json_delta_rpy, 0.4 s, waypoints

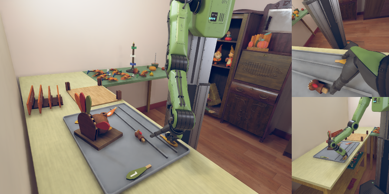R 350 -251 41, -37 -61 -70, -53 76 -38, 72, tips 15 -12 123, 15 106 124, 7 43 74, -10 40 66. Base. Camera 998 -384 495, -92 7 -37, 5 100 6

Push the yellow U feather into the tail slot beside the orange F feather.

{"arm": {"position": {"x": 4.1, "y": -6.4, "z": -1.9}, "rotation": {"roll": 0.1, "pitch": 0.0, "yaw": 0.0}, "thumb": {"thumb_x": 0.0, "thumb_y": -0.1, "thumb_z": 0.2}, "index": {"index_x": 0.0, "index_y": 0.2, "index_z": -0.1}, "middle": {"middle_x": 0.0, "middle_y": 0.0, "middle_z": 0.1}, "ring": {"ring_x": 0.0, "ring_y": 0.0, "ring_z": 0.1}}}
